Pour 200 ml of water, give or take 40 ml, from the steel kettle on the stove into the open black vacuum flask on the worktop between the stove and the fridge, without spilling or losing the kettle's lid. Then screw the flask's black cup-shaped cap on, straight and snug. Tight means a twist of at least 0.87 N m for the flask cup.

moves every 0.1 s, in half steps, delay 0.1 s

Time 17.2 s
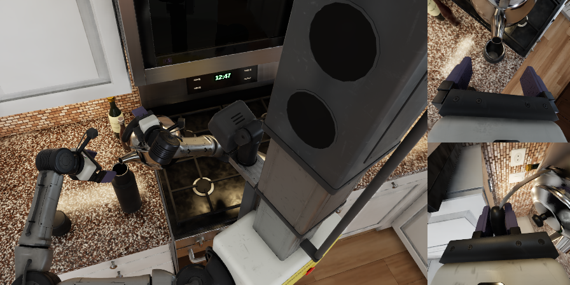C553 R445710438447513584512599493024e521754438 L419733400543579544571500430094e401722303

hold
R501492502
hold
hold
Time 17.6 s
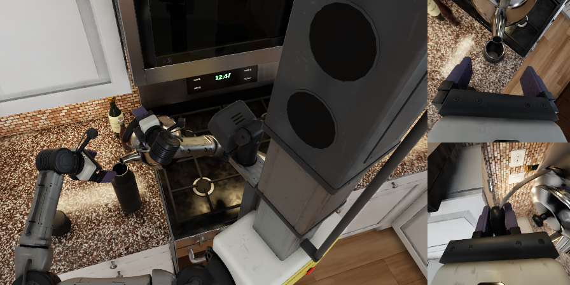C553 R445711438447513584512599493024e521754438 L419733400543579544571500430094e401722303

hold
R497496503505502496500
R496498506507502495500
R494494502508500493500
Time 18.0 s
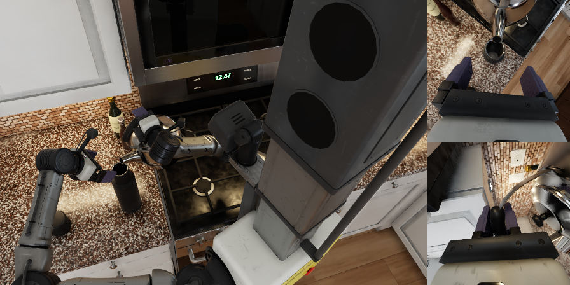C553 R445711438448512584513599494024e521754439 L419733400543579544571500430094e401722303

R492488497506498493500
R491486495506500493500
R491486495507500495500
R493486494509500494500
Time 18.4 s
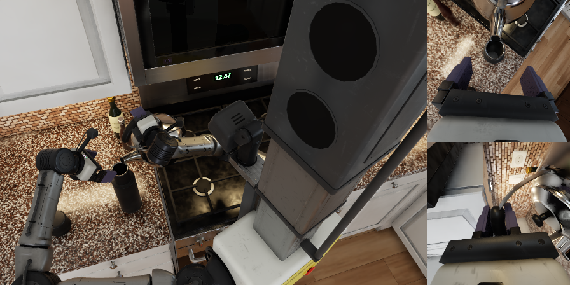C553 R443710438448511585517599497024e521752438 L419733400543579544571500430094e401722303

R493486494508500493500
R494488496506500493500
R494488496504500494500
R495488498507500495500
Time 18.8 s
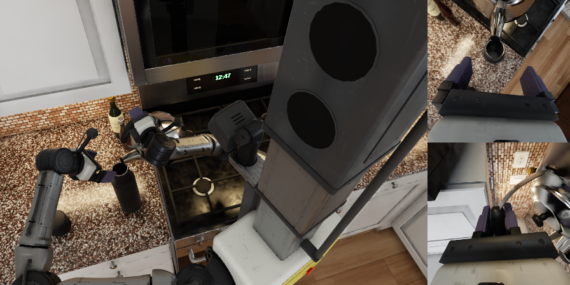C553 R442709436448510585520598500024e520751438 L419733400543579544571500430094e401722303

R495488498
R497490499507500495500
hold
hold
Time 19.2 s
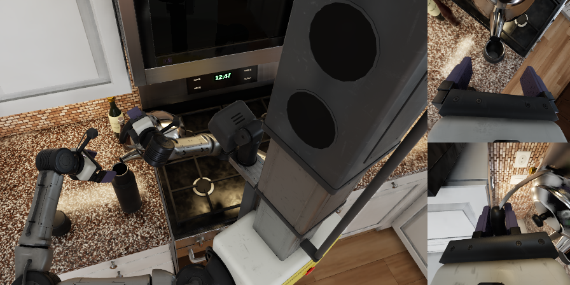C553 R442708436448509585521598502024e519750438 L419733400543579544571500430094e401722303

hold
R496492500505500496500
R496490500506500493500
R495490498
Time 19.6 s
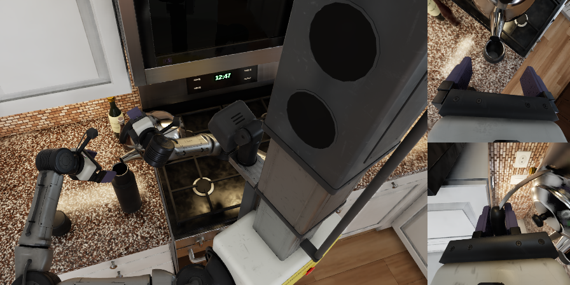C553 R441708436448509585522598503024e519749438 L419733400543579544571500430094e401722303

R495490498507500495500
hold
R497490499505500496500
hold
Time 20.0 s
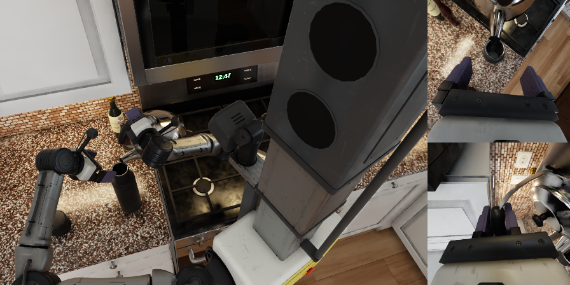C553 R441708435449508585523597505024e519749437 L419733400543579544571500430094e401722303

hold
hold
hold
hold
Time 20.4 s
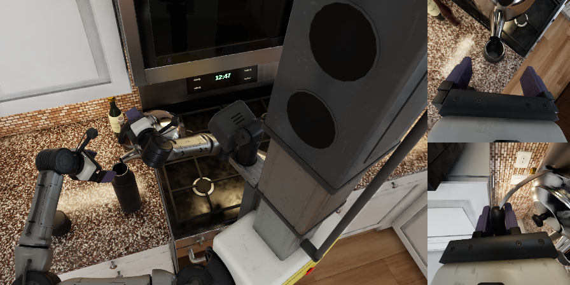C553 R441708435449508585523597505024e518749437 L419733400543579544571500430094e401722303

R497492499504500494500
R495490498506500493500
R495488498509500494500
R495488498509500494500
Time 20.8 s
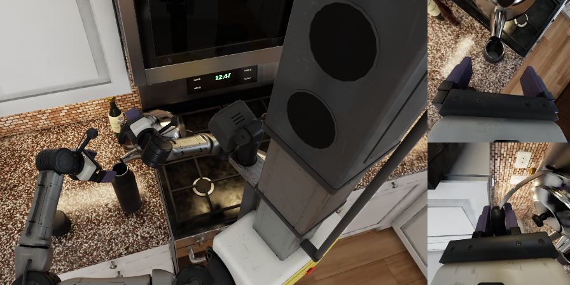C553 R440708434449508585525597505024e518748437 L419733400543579544571500430094e401722303

hold
R497490497504500494500
hold
R498492501
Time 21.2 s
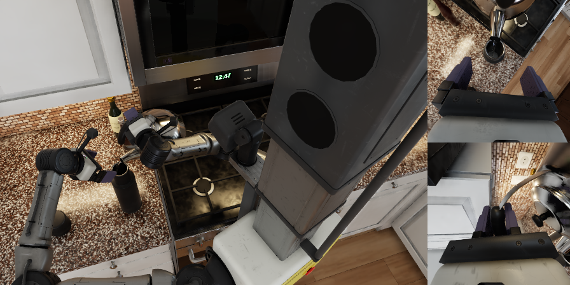C553 R440707434449508586526596507024e517747437 L419733400543579544571500430094e401722303

hold
hold
hold
hold
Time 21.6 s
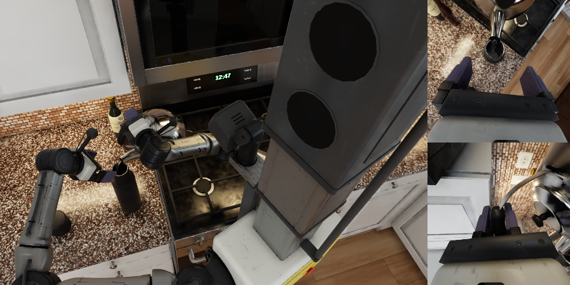C553 R440707434449508586526596507024e518747437 L419733400543579544571500430094e401722303

hold
hold
hold
R498492501505500496500
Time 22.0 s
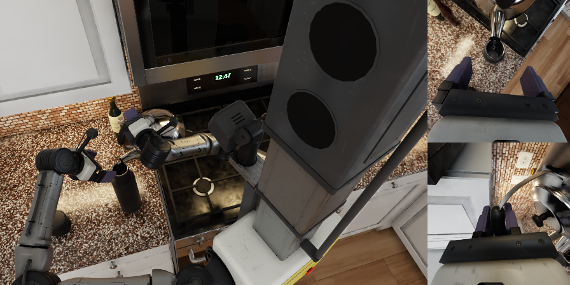C553 R440707434449508586526596507024e518747437 L419733400543579544571500430094e401722303

R497490499507500495500
R495490498
R495490498506500493500
hold
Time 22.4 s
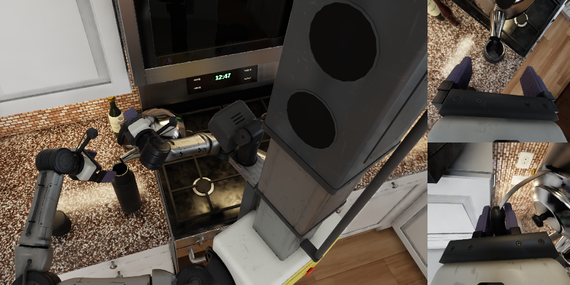C553 R439707434449507586527596508024e517747437 L419733400543579544571500430094e401722303

R497492499
hold
R498492501
hold
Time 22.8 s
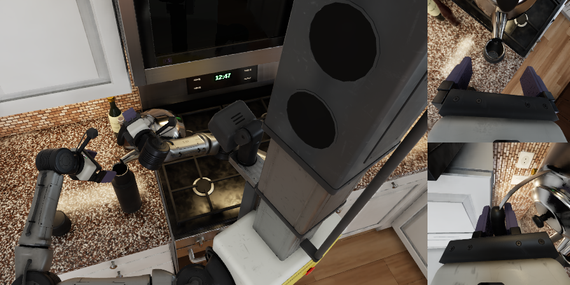C553 R439707433449507586527596508024e517746436 L419733400543579544571500430094e401722303

hold
hold
hold
R498492501506500493500
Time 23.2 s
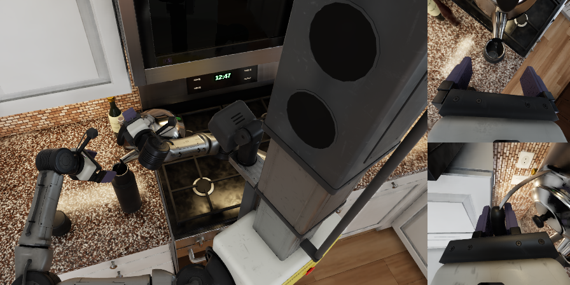C553 R439707433449507586527596508024e517746436 L419733400543579544571500430094e401722303

R497490499
R497490497506500493500
hold
R497492499507500495500
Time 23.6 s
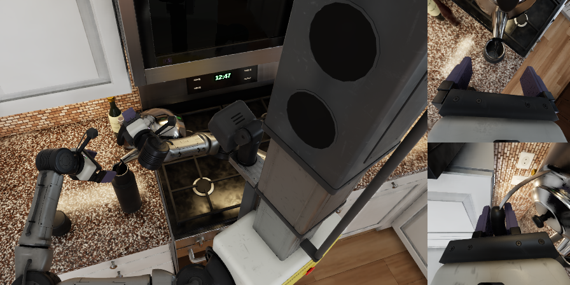C553 R439706433449507586529595509024e517746436 L419733400543579544571500430094e401722303

hold
R498492501
hold
hold
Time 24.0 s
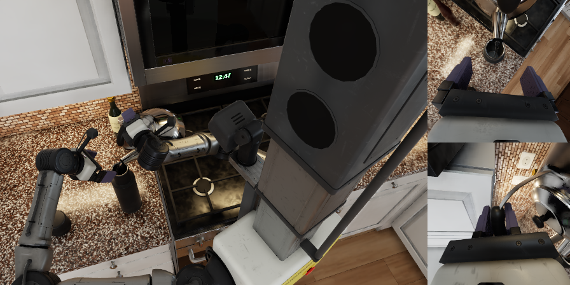C553 R438706432449506586529595510024e517746436 L419733400543579544571500430094e401722303

hold
hold
R498492501504500494500
hold
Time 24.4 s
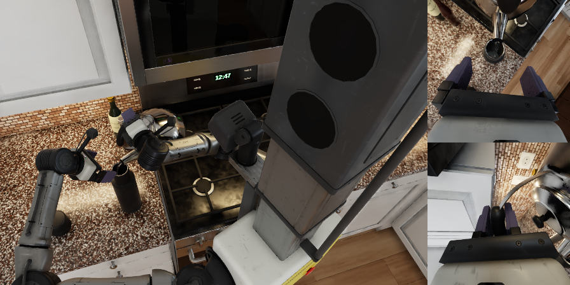C553 R438706432449506586529595510024e517746436 L419733400543579544571500430094e401722303

R496490500506500493500
hold
hold
R498492501
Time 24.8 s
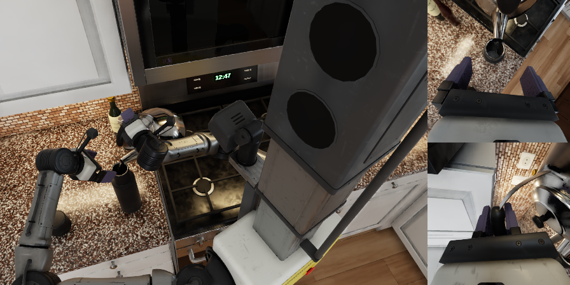C553 R438706432449506586530595511024e516745436 L419733400543579544571500430094e401722303

hold
hold
hold
hold
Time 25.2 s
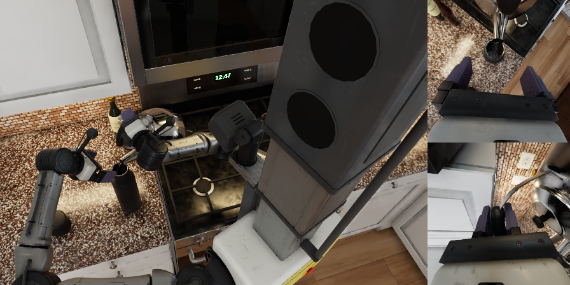C553 R438706432449506586530595511024e516745436 L419733400543579544571500430094e401722303

hold
R497492499507500495500
hold
R497492499
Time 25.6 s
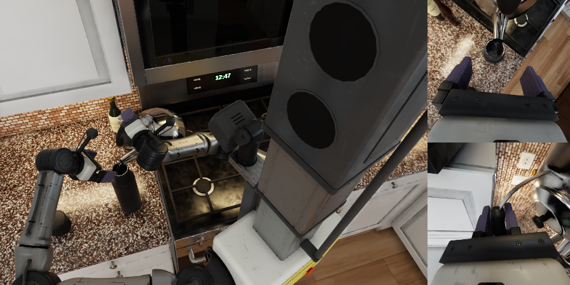C553 R438706432449506586530595512024e516745436 L419733400543579544571500430094e401722303

R498492501504498494500
hold
R498492501
hold
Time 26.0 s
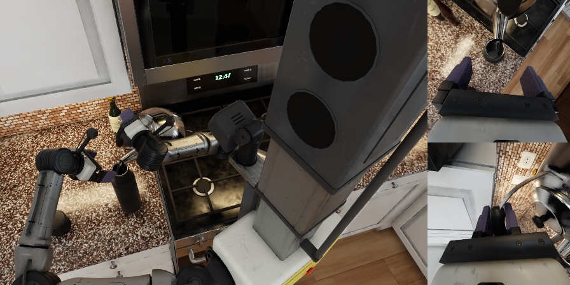C553 R438706432449506586531594512024e516745436 L419733400543579544571500430094e401722303

hold
hold
hold
hold
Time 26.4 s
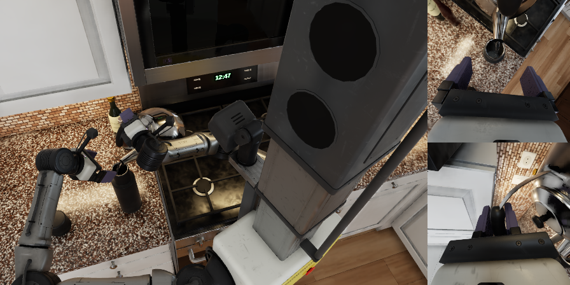C553 R438706432449506586531594512024e516745436 L419733400543579544571500430094e401722303

hold
hold
hold
hold
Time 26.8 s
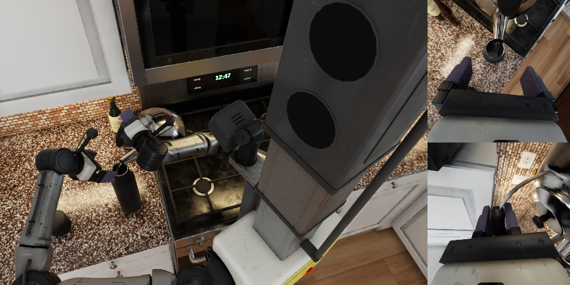C553 R438706432449506586531594512024e516745436 L419733400543579544571500430094e401722303

hold
hold
hold
hold
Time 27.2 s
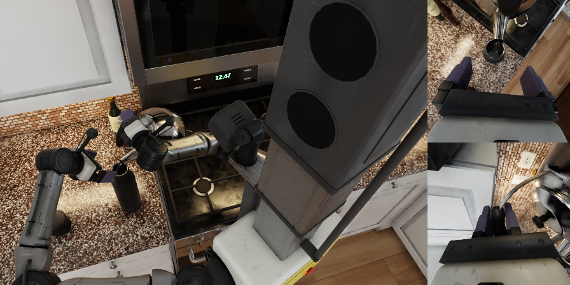C553 R438706432449506586531594512024e516745436 L419733400543579544571500430094e401722303

hold
hold
hold
R498492501
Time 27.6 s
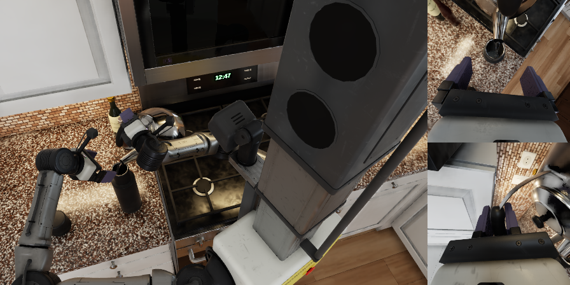C553 R438706432449506586531594512024e516745436 L419733400543579544571500430094e401722303

R497492499507500495500
hold
hold
hold
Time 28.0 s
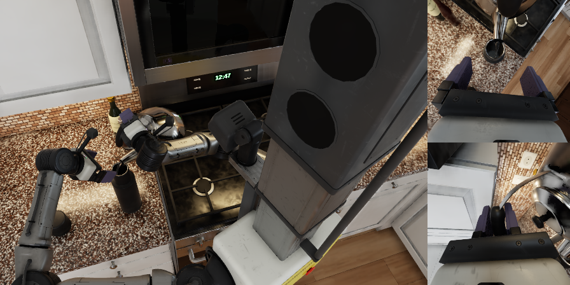C553 R437705431449505586531594513024e516744436 L419733400543579544571500430094e401722303

hold
hold
hold
R498492501504500494500
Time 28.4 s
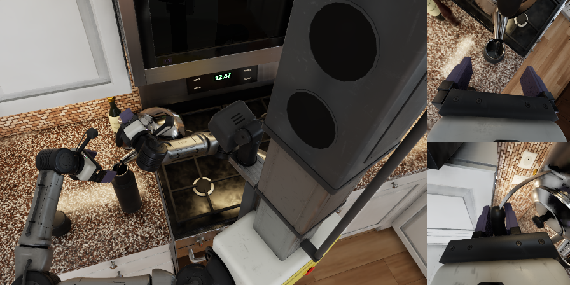C553 R437706431449505586531594513024e516744436 L419733400543579544571500430094e401722303

hold
R498492501
hold
R497492499
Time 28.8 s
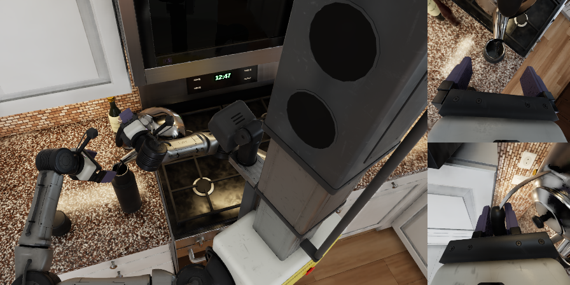C553 R437705431449506586532594513024e516744436 L419733400543579544571500430094e401722303

hold
hold
hold
hold
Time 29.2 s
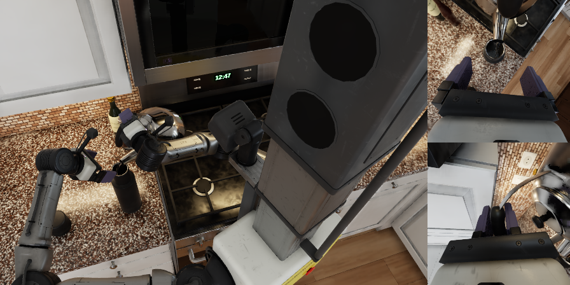C553 R437705431449506586532594513024e516744435 L419733400543579544571500430094e401722303

hold
hold
hold
hold
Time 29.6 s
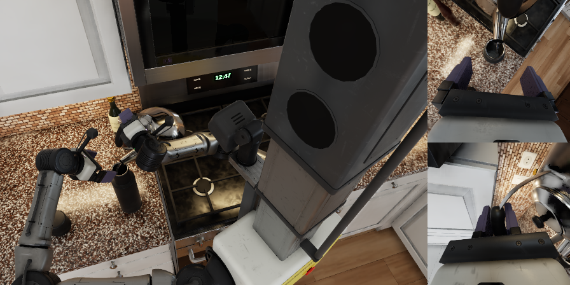C553 R437705431449506586532594513024e516744435 L419733400543579544571500430094e401722303

hold
hold
hold
hold
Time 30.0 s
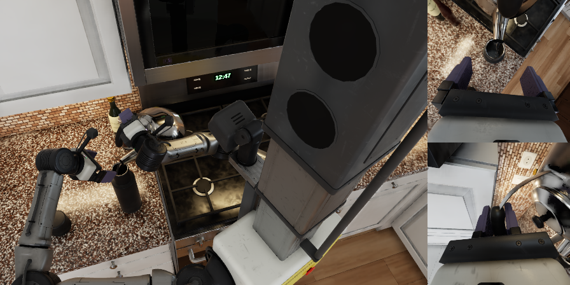C553 R437705431449506586532594513024e516744435 L419733400543579544571500430094e401722303

R499494503
R506498510500500500500
R516504518494500507500
R520508522491502510500
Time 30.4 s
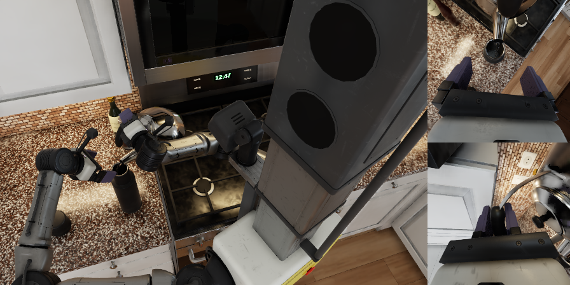C553 R438706432449506585530595511024e517746436 L419733400543579544571500430094e401722303

R519506521491502510500
R513504516494500507500
R509500512495500504500
R506500509
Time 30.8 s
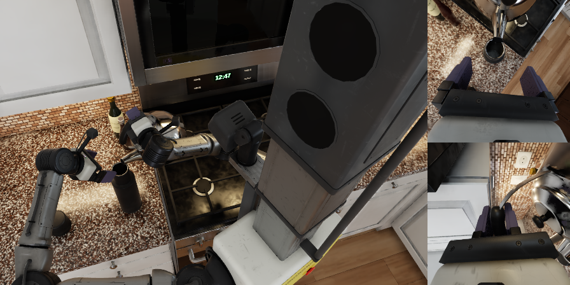C553 R442708436448509585522598503024e519750438 L419733400543579544571500430094e401722303

hold
R498494501502500499500
R498492501
hold
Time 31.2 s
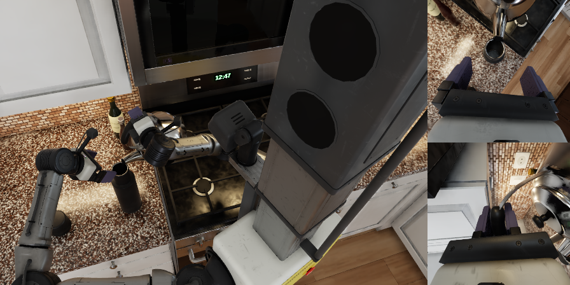C553 R442709436448509585520598502024e520751438 L419733400543579544571500430094e401722303

hold
hold
hold
hold
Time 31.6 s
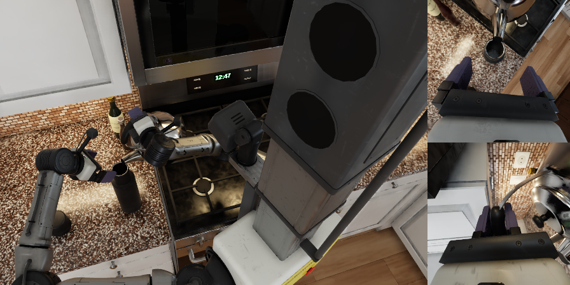C553 R442709436448509585520598502024e520751438 L419733400543579544571500430094e401722303

hold
hold
hold
hold
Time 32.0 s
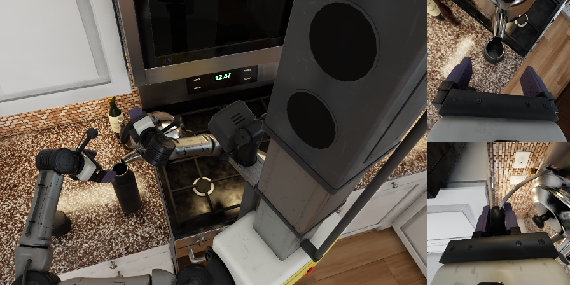C553 R442709436448509585520598501024e520751438 L419733400543579544571500430094e401722303

R504496505500500500500 L494500502
R511498513498500501500 L490500502501502502500
R522502523495500504500 L481500501499506503500
R530506531494500507500 L474502500497508503500
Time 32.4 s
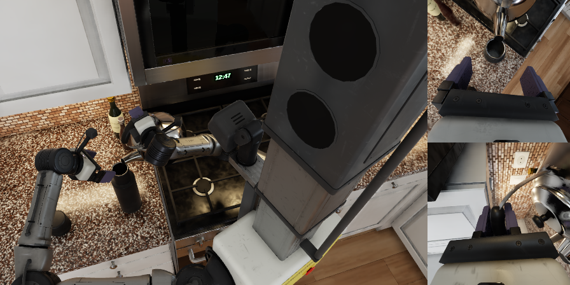C553 R444710438448511585519598499024e521753439 L418733400543579543570500429094e401722303

R540512542489500511500 L465504499496510506500
R550514549488500513500 L458504497494512507500
R554518556486500514500e553540531 L454504497494514507500
R556518560484502515500e556540527 L452504498494514507500e504490520
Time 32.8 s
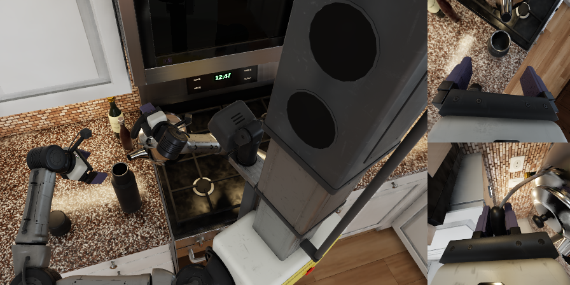C553 R453713446446513583509599490024e530761444 L410734399544582537565500424094e400722306

R558518561482502516500e557542525 L450504498495514509500
R560516558484500515500e561542523 L450502498495514509500
R565518560485496512500e568540525 L452502498495514509500
R570514563487496511500e578538527 L452500498495514509500
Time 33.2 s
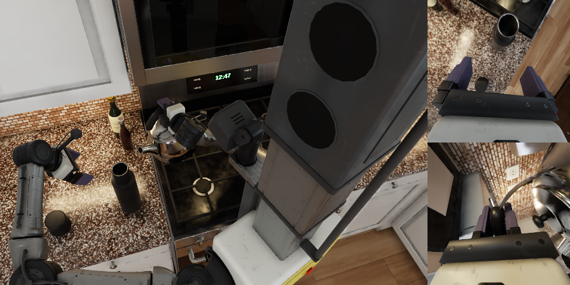C553 R465718458444517581499598478024e543770449 L400735399543586529556500417094e401720311

R576514567490494508500e589536529 L454502497495514509500
R578512568492492507500e595532527 L454506497495514509500
R582514571493488505500e604530523 L457512495496514510500
R584514570494488502500e607526520 L462518496496514510500
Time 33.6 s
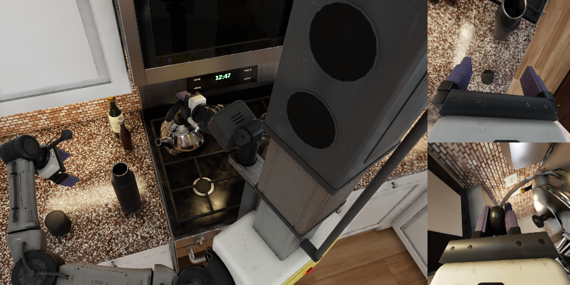C553 R480723472438519576495596471024e563777454 L391736398540589522548500412094e401719316

R586512569494488502500e612518518 L465526492496514510500
R586512569493488505500e614514511 L467532492495514509500
R586512569492488507500e615510504 L470536490497514508500
R584514570493488505500e614504500 L471538492497514510500
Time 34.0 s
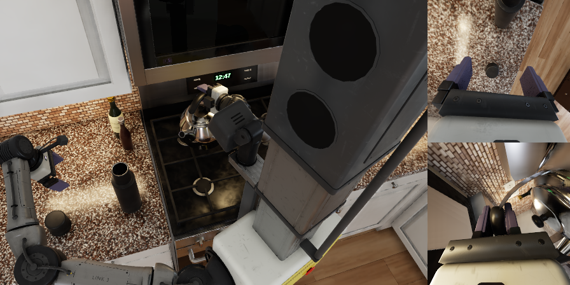C553 R498727486429521568496594467024e586780456 L384742396536592515538500408094e401720318

R584512572493488503500e609496498 L470540490497514510500
R586510571493488503500e607490494 L471538492496514510500
R586510571493488505500e601488488 L473536491497514510500
R586512569491488506500e599484484 L473536491497514510500
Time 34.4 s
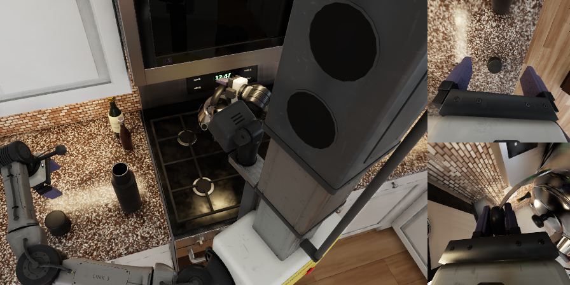C553 R515731500423522559498593464024e609778455 L378750393531594509529500404094e401722319

R587514569493488505500e588480483 L470538490497514510500
R587514569493490503500 L471538492497516510500
R588516571493490503500 L470538490497516510500
R589516568493492503500 L470538490500514511500
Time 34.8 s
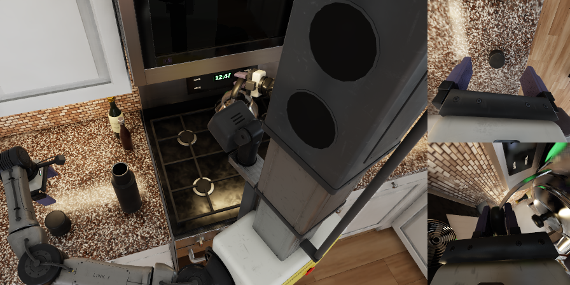C553 R533735513417522551500592460024e626773451 L372758391526596505518500402094e401724319

R588518566493492505500e541488484 L471538492500514511500
R588520566493492503500e523496489 L471538492499514509500
R588520566493492503500e511496496 L471536492497514510500
R588518566493494503500e505494502 L472538494500514511500
